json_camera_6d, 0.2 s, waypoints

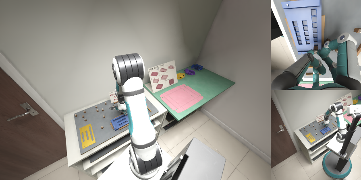R -103 202 913, 2 74 67, 45 -61 66, 28, tips 0 28 100, 25 -8 109, 8 8 146, -16 22 108, -11 -5 146. Base. Camera 854, 0 -74 -67
{"arm": {"position": [-0.103, 0.202, 0.913], "rotation": [-0.894, -0.285, 0.347, 0.448, -0.608, 0.655], "gripper": 0.028, "thumb": [0.000, 0.028, 0.100], "index": [0.025, -0.008, 0.109], "middle": [0.008, 0.008, 0.146], "ring": [-0.016, 0.022, 0.108], "little": [-0.011, -0.005, 0.146]}, "base": [0.000, 0.000, 0.000]}

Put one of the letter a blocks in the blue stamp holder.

{"arm": {"position": [-0.104, 0.209, 0.920], "rotation": [-0.896, -0.262, 0.358, 0.440, -0.626, 0.644], "gripper": 0.013, "thumb": [0.000, 0.028, 0.100], "index": [0.026, -0.008, 0.109], "middle": [0.001, 0.002, 0.141], "ring": [-0.016, 0.022, 0.109], "little": [-0.004, -0.001, 0.142]}, "base": [0.000, 0.000, 0.000]}
